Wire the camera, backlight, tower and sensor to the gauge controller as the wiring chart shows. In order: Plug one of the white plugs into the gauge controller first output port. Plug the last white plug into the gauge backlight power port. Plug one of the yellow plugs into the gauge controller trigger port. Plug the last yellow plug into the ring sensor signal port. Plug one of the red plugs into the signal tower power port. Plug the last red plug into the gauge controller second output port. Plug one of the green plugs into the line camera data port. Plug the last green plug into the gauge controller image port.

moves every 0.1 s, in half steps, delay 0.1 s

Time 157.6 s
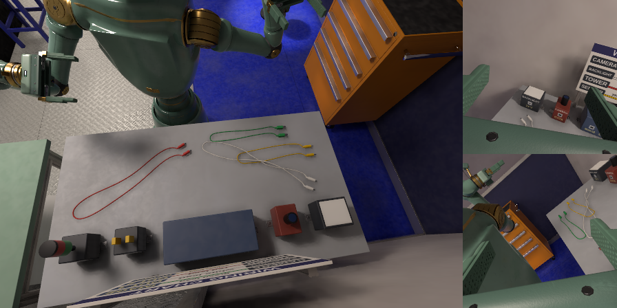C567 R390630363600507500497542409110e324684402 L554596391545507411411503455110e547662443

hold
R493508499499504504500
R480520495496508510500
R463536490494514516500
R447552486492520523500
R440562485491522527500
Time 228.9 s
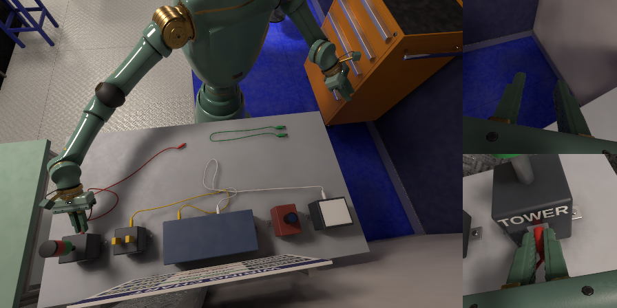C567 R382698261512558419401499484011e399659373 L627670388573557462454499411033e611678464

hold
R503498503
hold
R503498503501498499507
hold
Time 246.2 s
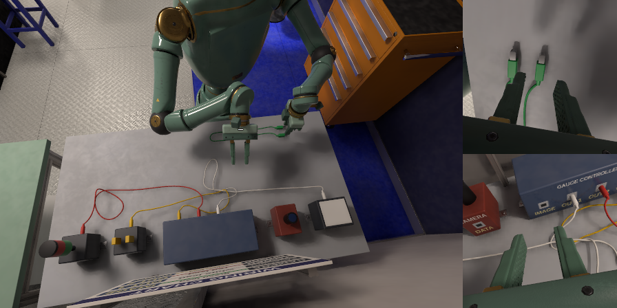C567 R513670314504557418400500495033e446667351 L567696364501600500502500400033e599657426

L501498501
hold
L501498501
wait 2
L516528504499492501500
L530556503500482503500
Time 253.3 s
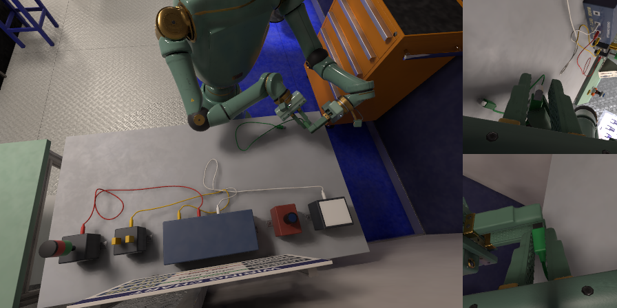C567 R581680359573547449432558456014e478672358 L585681354432559456451419468027e603674443

L552456532501488482500
L555448537500484476500e539480531
R497500497 L551448536502480472500e537480531
R493502490499502501500 L541450532502478469500
R483506468496508510500 L534452528502478469500
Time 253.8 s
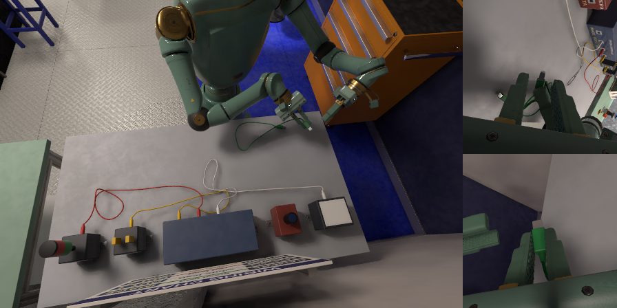C567 R581680358572547449432558456014e477672358 L598669362453571448440431459027e613669451

R468512438492514520500 L529454527503478470500
R457518414490518526500e485478481 L529460527503480470500
R451518406488520527500e486476479 L529468527502480469500
R451520406488520527500 L529476527502478469500
R451520406488520527500 L529486527502478469500
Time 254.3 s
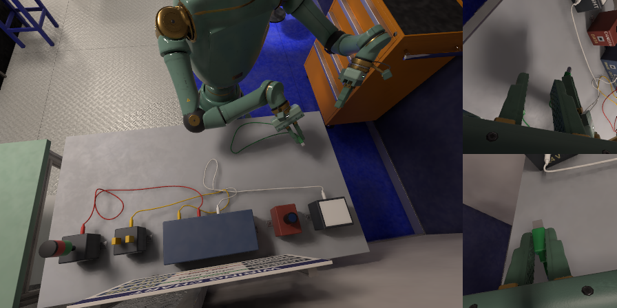C567 R571684339554555436416539463014e473667354 L607659369487581443433450445027e621660456

R451520406490518526500 L528494526502480472500
R453518407492516523500 L528500526502480472500
R455520407492516520500 L529506527502478469500e506496514
R461522412492514520500 L527510527502478469500e502502513
R470524418491514519500 L527516527502478469500
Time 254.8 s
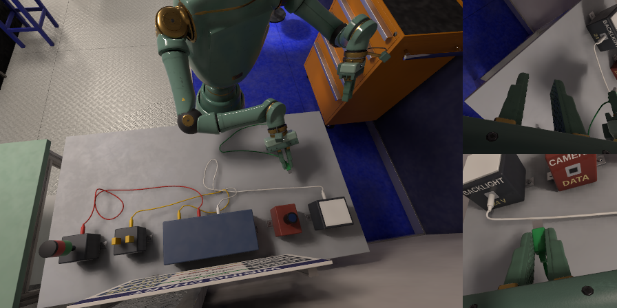C567 R558690313530559425405517475014e470662351 L615658376522580444434470431027e623658461

R482526426491514519500 L527518527502478469500
R492526441492512517500 L527522527503478470500
R500518459493508513500 L527526527503478470500
R502512477496504507500 L527528527502478469500
L525528526502478469500
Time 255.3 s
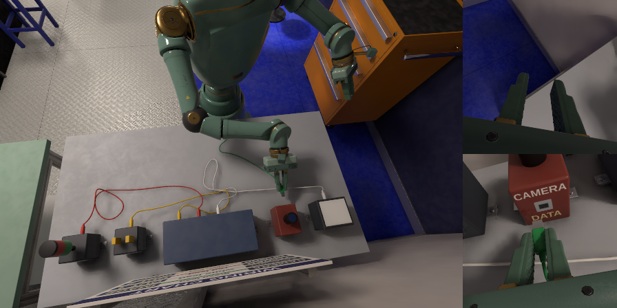C567 R555697297513557419401500484014e477660352 L622664384555570453444489418027e623661465

R501500501500500500500 L521526525503480473500
L516520521501484479500
R499498501 L510514512499490486500
hold
L500500503
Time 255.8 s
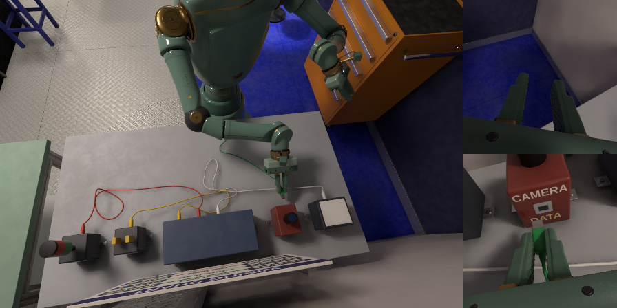C567 R555697296513557419401500485014e477660352 L627670388573557463455500411027e622664466

hold
hold
R497502492
R495504482
R493504478
